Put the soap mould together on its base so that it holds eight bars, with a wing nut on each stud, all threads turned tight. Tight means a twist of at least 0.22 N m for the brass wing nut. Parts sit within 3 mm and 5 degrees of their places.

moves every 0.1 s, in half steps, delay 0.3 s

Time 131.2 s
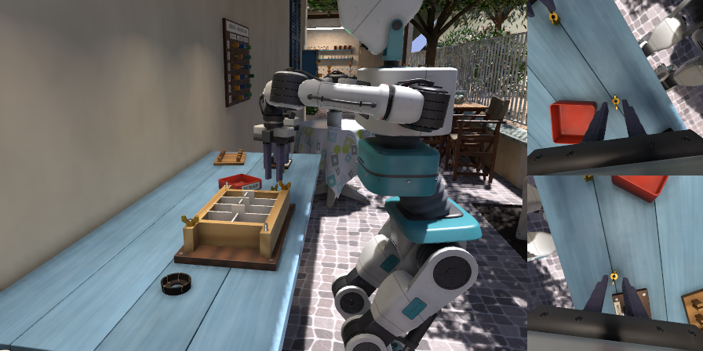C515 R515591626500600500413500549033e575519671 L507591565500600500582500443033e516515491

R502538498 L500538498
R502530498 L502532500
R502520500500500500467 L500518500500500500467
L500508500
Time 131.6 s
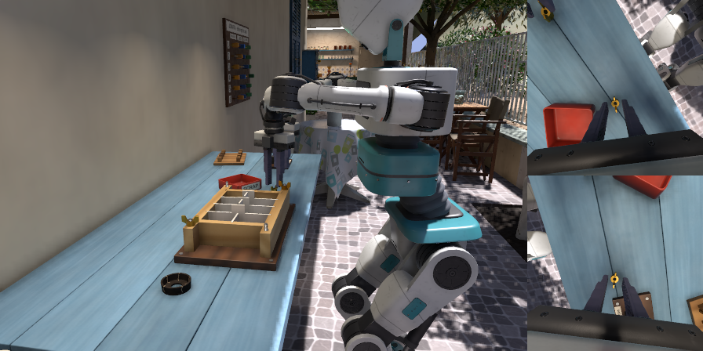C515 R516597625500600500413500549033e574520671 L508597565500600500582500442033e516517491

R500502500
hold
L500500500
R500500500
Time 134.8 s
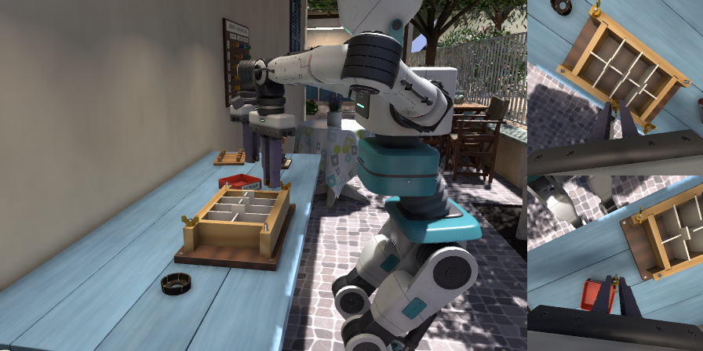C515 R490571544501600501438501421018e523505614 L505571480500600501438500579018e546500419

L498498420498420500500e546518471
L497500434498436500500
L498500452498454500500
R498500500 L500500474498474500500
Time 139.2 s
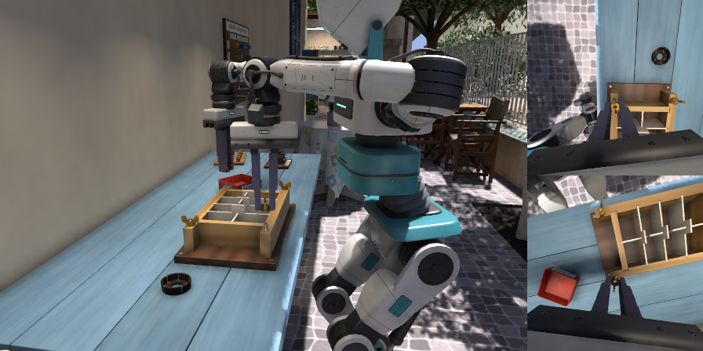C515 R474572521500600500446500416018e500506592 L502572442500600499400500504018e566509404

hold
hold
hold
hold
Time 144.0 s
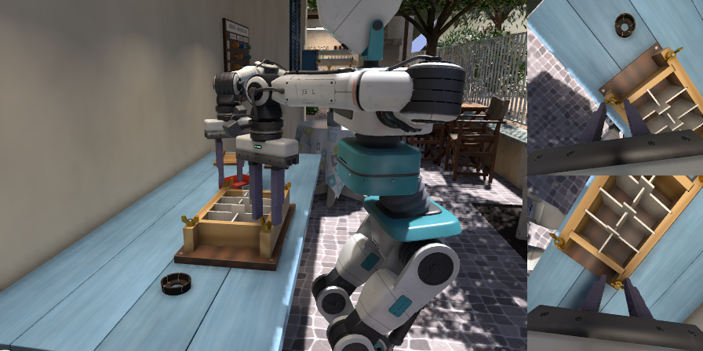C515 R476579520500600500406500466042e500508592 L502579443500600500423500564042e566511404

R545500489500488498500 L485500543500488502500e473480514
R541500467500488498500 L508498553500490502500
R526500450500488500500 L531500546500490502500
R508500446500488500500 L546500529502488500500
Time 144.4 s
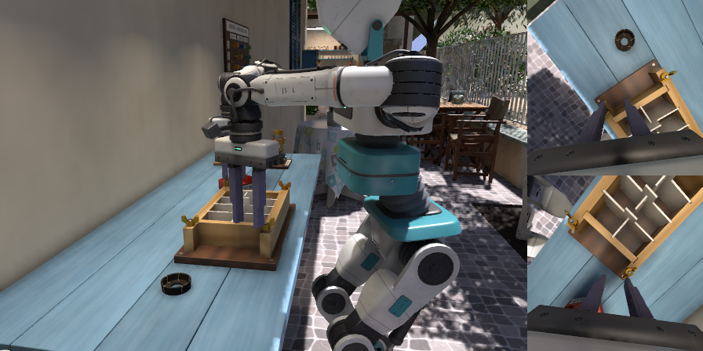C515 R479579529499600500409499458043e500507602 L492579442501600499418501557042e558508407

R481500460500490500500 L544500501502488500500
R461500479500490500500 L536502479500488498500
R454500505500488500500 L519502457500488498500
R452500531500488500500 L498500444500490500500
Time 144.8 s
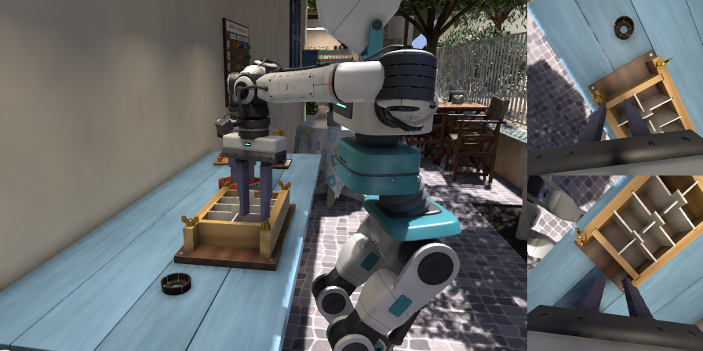C515 R485579521500600500413500450042e500507594 L497579452500600499413500550042e558507407

R462500549498490502500 L476500444500490500500
R480502559500490502500 L459500459500488500500
R508502549500488500500 L455500487498488500500e467480514
R530500532500490500500 L457500511498490500500
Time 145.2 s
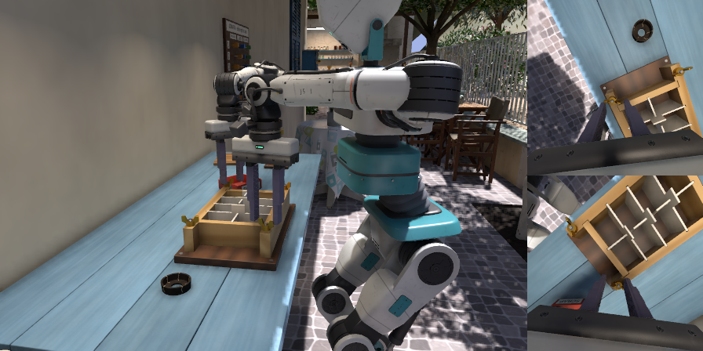C515 R476579521501600500418501443042e499509592 L502579444500600500409500542042e565511404

R544500507502490500500 L471498534500490502500
R549500482502488500500 L490498551500488502500
R541498461500488498500 L514500553500488500500
R526498450500488498500 L533500547502490500500
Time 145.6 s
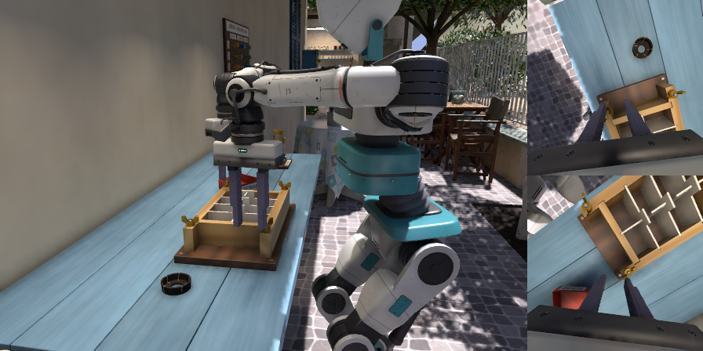C515 R476580530500600499423499436043e499509603 L493580439501600499406501534043e560508406

R495500456500490500500 L541500519500488500500
R472500466500488500500 L543502491500488500500
R457500491498488500500 L533502466502488498500
R449502510498490500500 L518500451502490498500
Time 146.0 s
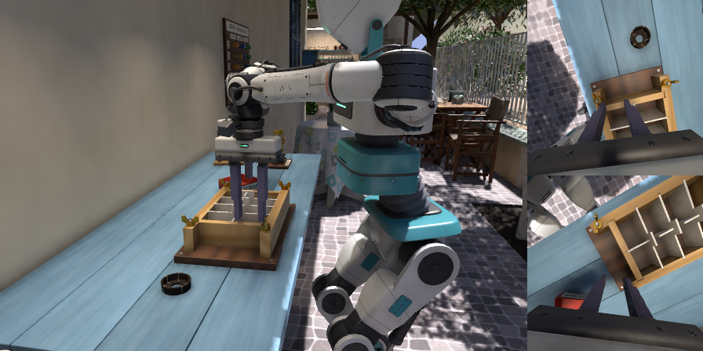C515 R484579524500600500429500430042e499508597 L495579450500600499404500526042e556507408

R461502509 L511500463500494500500
R478500500500498502500 L509500485
R494500496
L502500500
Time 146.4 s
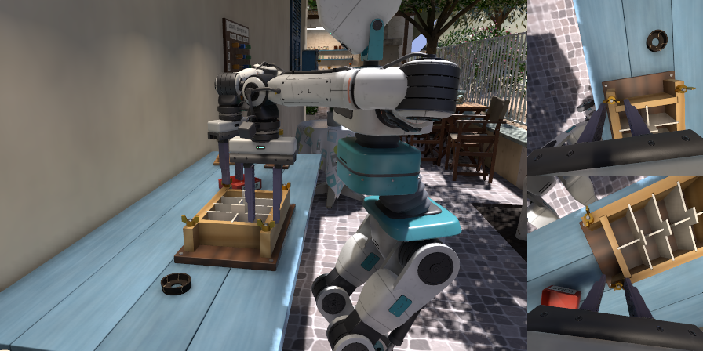C515 R477579521501600500435500424042e499510592 L501579444500600500402500518042e565511404

hold
hold
R500500502500486500500 L500500500500470498500e498492502
R500502500500474500500 L500502500500446500500
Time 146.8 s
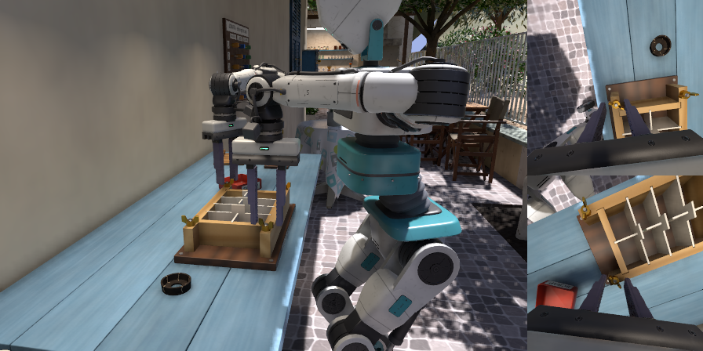C515 R474580520500600500436500423042e499511591 L503579442500600500401500517042e567512403

R500512500500482500500 L500510500500462500500
R500518500500494500460 L500520500500488500460
R500514500500500500460 L500516500500498500460
R500506500500500500460 L500504500500500500460
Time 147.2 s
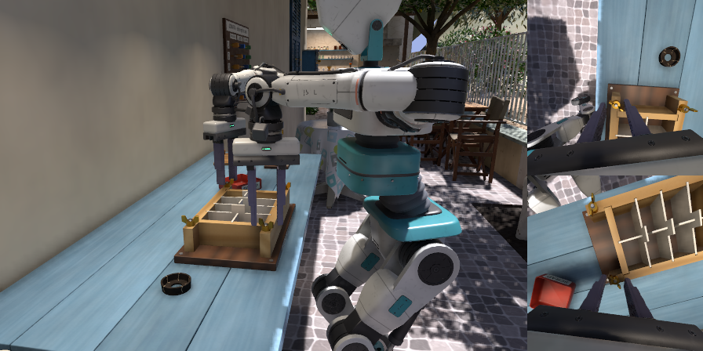C515 R474580521500600500445500416042e499511592 L503580442500600500400500493042e567511404

R500500500500500500470 L502500500500500500470
R502500500
hold
R502500500500506500500 L504500500500508498500
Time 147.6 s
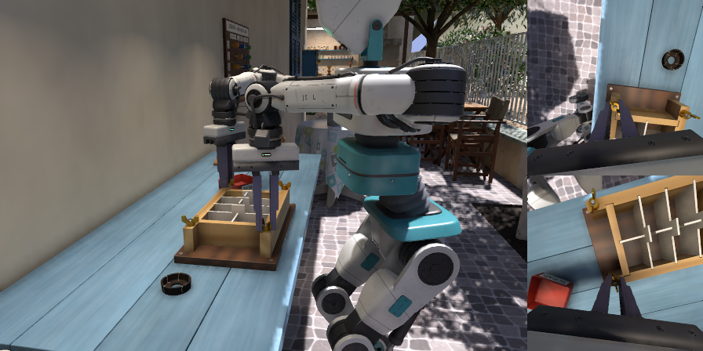C515 R474582521500600500446500416017e499512592 L502582442500600500400500490017e567512404

R502500500500532500500e502490500 L504500500500536498500
R502500500500560500500 L504500500500568498500
R502500500500572500500 L504500500500582498500
R502500500500574500500 L504500500500584500500e502496500
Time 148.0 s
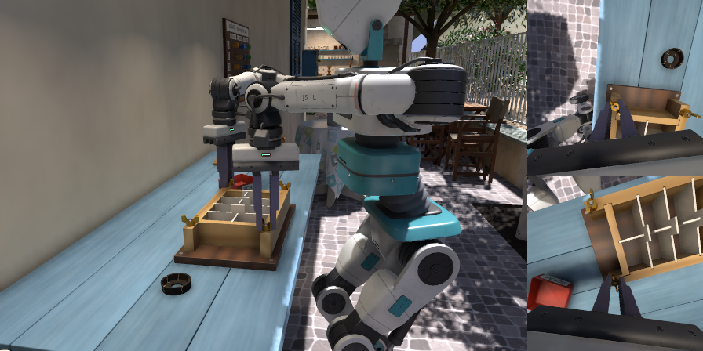C515 R474582521500600500442500419017e499512592 L502582442500600500400500496017e567512404

R502500500500574500500 L504500500498584500500
R502500500500574500500 L504500500498584498500
R502500500500574500500 L504500500500586498500
R502500500500570500500 L504500500500580498500
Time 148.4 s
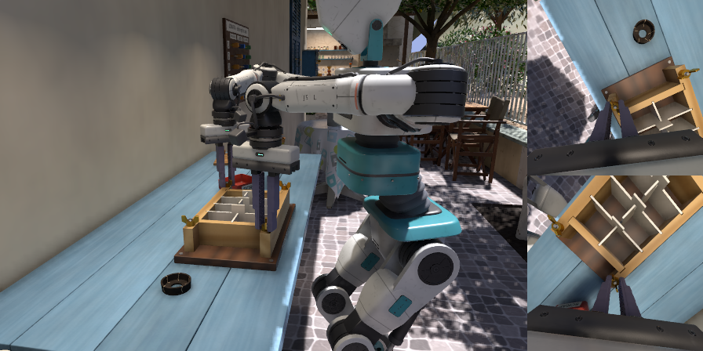C515 R474583521500600500408500461017e499510591 L502582442499600500415499553017e567512404

R502500500500544498500 L504500500500550498500
R502500500500518498500
hold
hold
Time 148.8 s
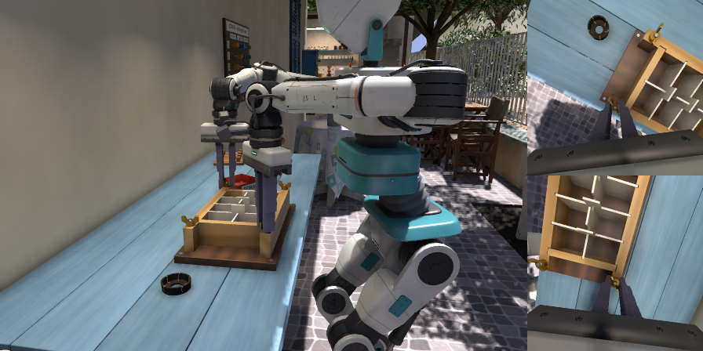C515 R474583521499600500400499509018e499509591 L502582442499600500459500591017e567513403

R502500500500506500518 L504500500500528498500
L504500500500552498500
L504500500500538500500
hold
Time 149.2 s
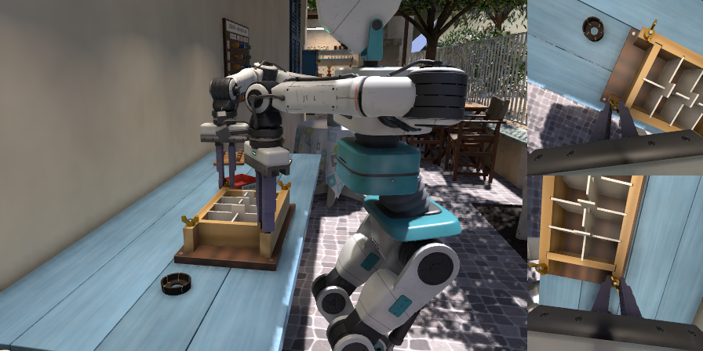C515 R474583521500600500401500512018e499509591 L502582442499600500464500593017e567513403

hold
L504500500498504498500
hold
R500496500
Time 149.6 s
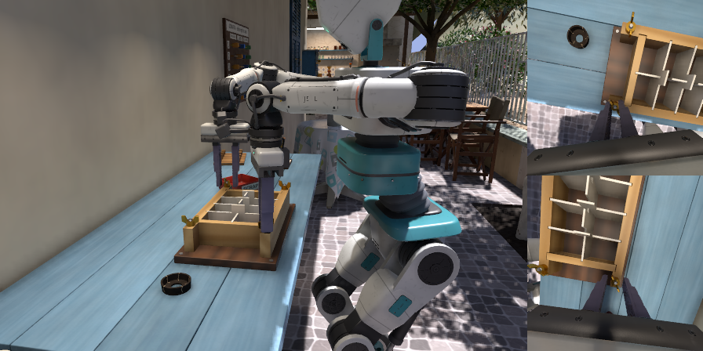C515 R474583521500600500401500513036e500509591 L502582442499600500484500599017e567513403

R500486500
R500476500
R500464500
R500458500
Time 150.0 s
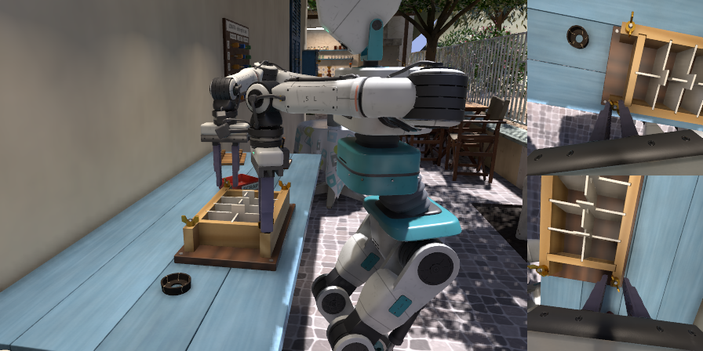C515 R474582521500600500401500514036e500509591 L502582442499600500485500599017e567513403

R500462500
R500472500
R500484500
hold
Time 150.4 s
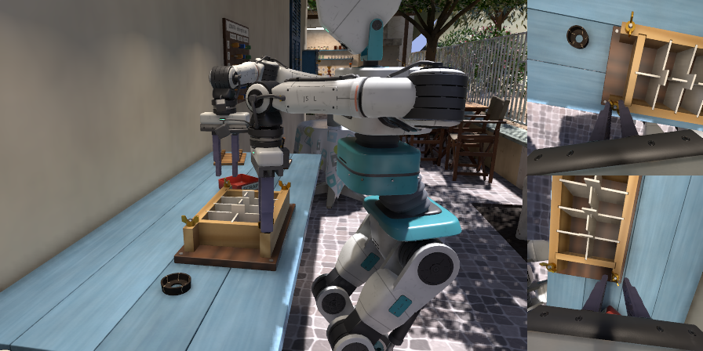C515 R474574521499600500401499514036e500505591 L502582442499600500485500599017e567513403

hold
hold
L504500500500522498500e502494500
L504500500500540498500
L504500500500530498500
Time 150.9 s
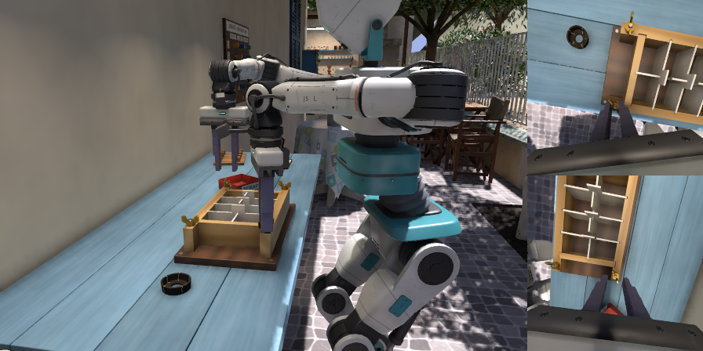C515 R474571521500600500401500514036e501503591 L502582442499600500485500599017e567513403

hold
L504500500500506500500
hold
hold
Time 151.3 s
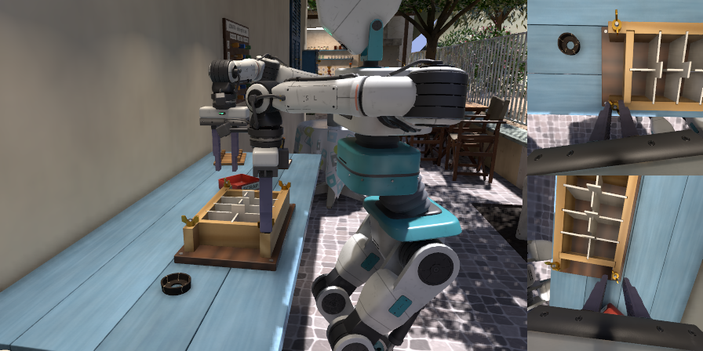C515 R474571521500600500401500514036e501504591 L502582442499600500502500600017e567513403

L504500500500504498519
hold
hold
hold
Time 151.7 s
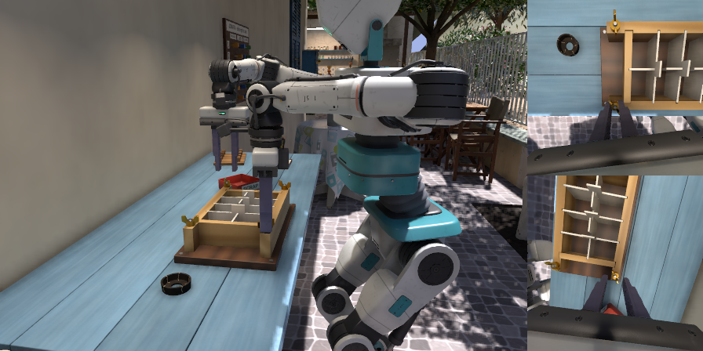C515 R474571521500600500401500514036e501504591 L502582442499600500502500600017e567513403

hold
hold
L500488500
L500470500
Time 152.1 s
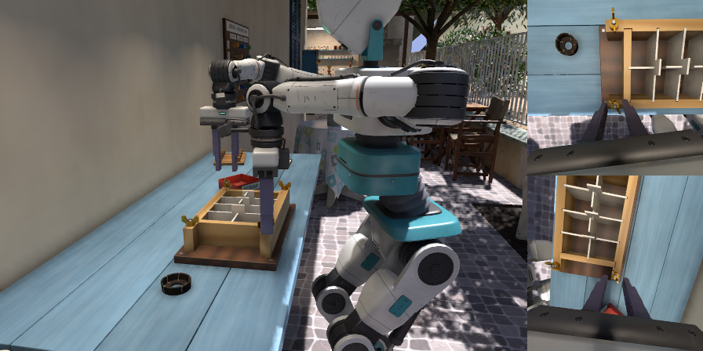C515 R474571520500600500401500514036e501504591 L503582442500600500504500600036e567513403

L506450500
L518432501
L532422502
L544420503
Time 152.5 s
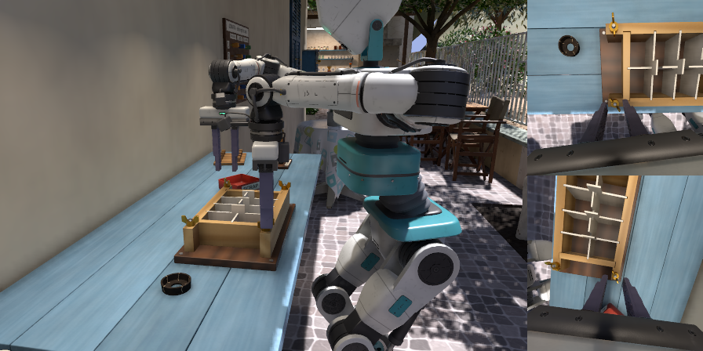C515 R474571520500600500401500514036e501504591 L503578442500600500504500600036e567512403

L546430503
L540446503e518490499
L526466502
L510486501
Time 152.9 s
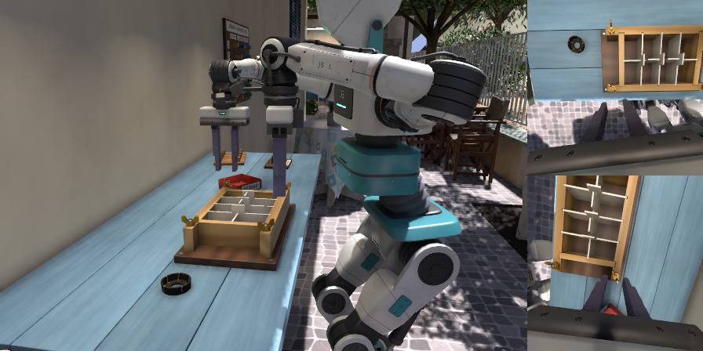C515 R474571521500600500401500514036e501504591 L510561443499600500504500600036e571511403

hold
hold
hold
R506480500
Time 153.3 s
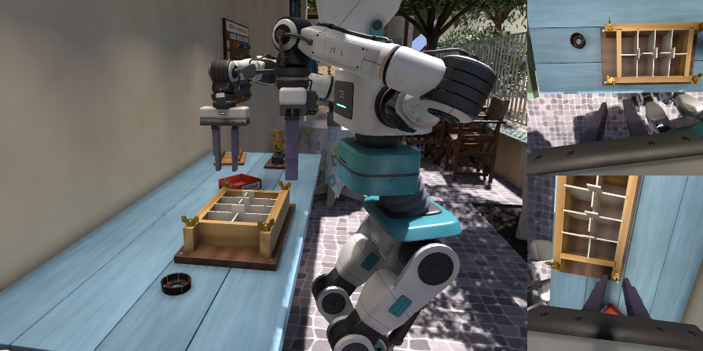C515 R474571521500600500401500514036e501504591 L515555443499600500504500600036e574510402

R514460497
R531446494
R547438491
R555440488
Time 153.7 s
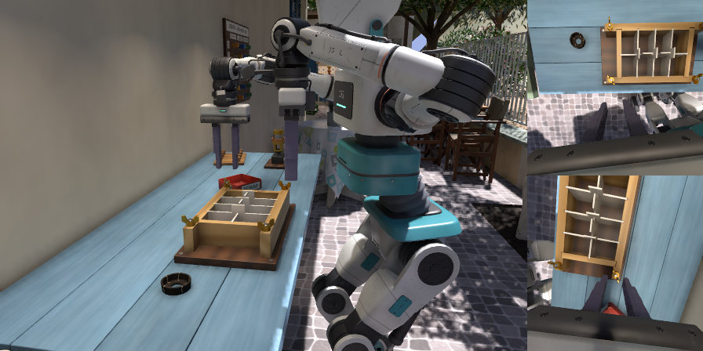C515 R475568520499600500401499514036e501503591 L515555443500600500504500600036e574510403

R557448488
R547464491
R533480492e508482497
R516492495e506488498 L500500500
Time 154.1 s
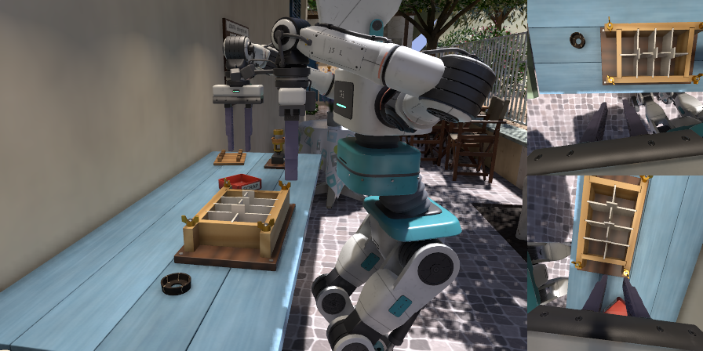C515 R485555518499600500401499514036e503495591 L515555443500600500504500600036e574510403

hold
hold
hold
hold
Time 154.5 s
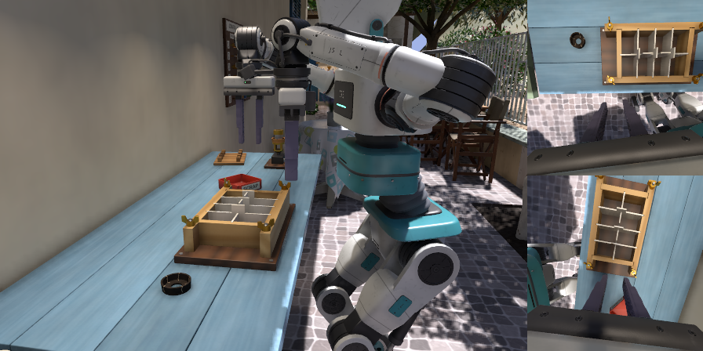C515 R491551517499600500401499514036e505491591 L515555443500600500504500600036e574510403

hold
hold
hold
hold
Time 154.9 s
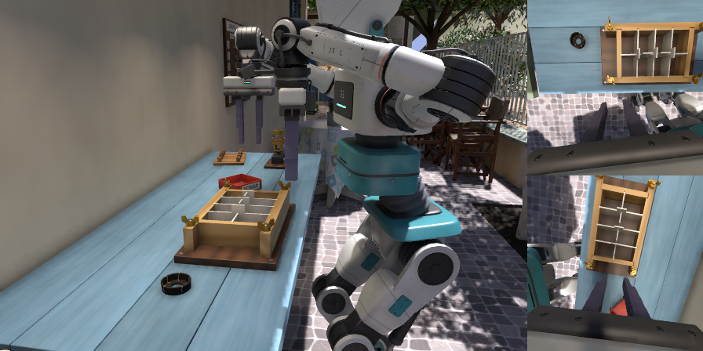C515 R491551517500600500401499514036e505491591 L515555443500600500504500600036e574510403

hold
hold
hold
hold
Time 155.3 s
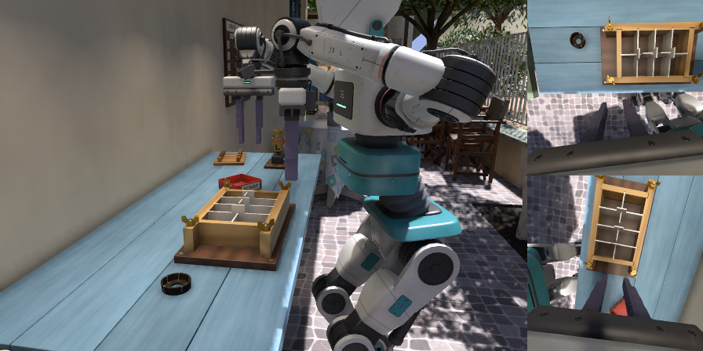C515 R491551517500600500401500514036e505491591 L515555443500600500504500600036e574510403

done
